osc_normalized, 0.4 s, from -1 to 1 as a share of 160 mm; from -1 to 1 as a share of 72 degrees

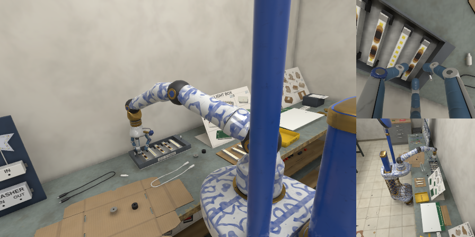R 663 193 65, 1 0 -100, -1 100 0, 35, tips 0 -26 147, 22 13 146, -22 13 147. Base. Camera -280 452 594, 82 -44 -36, -51 -86 -10

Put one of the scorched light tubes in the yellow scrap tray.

[-0.015, 0.007, -0.184, 0.000, 0.000, -0.004, 0.51, 0.000, 0.000, 0.000, 0.000, 0.000, 0.000, 0.000, 0.000, 0.000, 0.000, 0.000, 0.000]
